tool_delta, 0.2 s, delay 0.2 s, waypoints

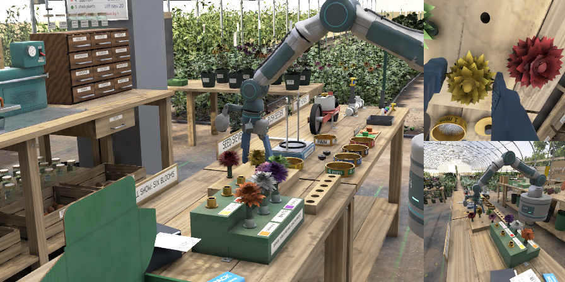R 105 514 1875, -11 99 5, -90 -12 43, 76. Base. Camera 613, -1 23 97, 100 3 0

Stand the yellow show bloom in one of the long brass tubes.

R501504464500500500499 B500500500
